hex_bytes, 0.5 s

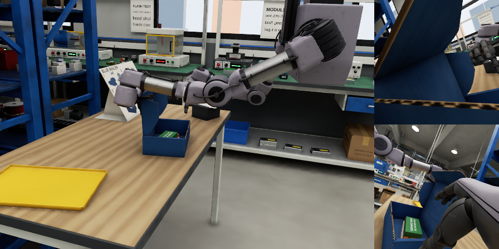R -16 356 1412, -14 68 -72, -48 -68 -55, 94, tips 15 -8 124, 25 101 126, 5 101 126, -16 101 122, -39 98 105. L -175 334 1274, 20 76 62, 22 58 -79, 94, tips 15 7 124, 25 -101 125, 5 -101 125, -16 -101 122, -39 -97 106. Base. Camera 498, 1 30 95, 100 -4 0

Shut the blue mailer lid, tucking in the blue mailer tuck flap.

83578B771847744952060800800800800800800800800800800800800800800800800800800800800800054800800800800800800800800800800800800800800800800800800
